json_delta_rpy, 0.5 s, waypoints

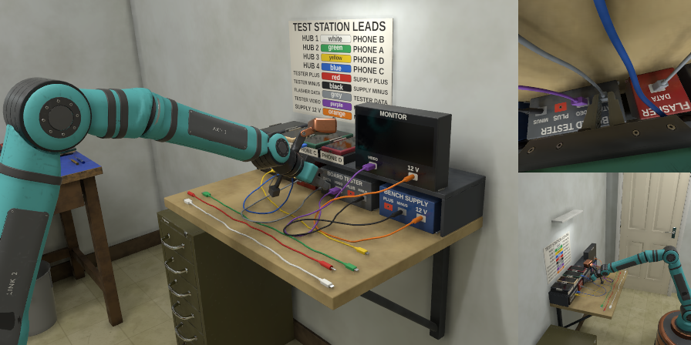R 999 22 41, 78 -5 -62, 6 100 0, 13. Camera 67 -878 535, 59 74 -33, 77 -64 -7

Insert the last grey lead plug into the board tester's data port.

{"arm": {"position": {"x": -0.6, "y": 0.0, "z": -0.3}, "rotation": {"roll": 0.0, "pitch": -0.2, "yaw": 0.0}, "grip": 0.25}}
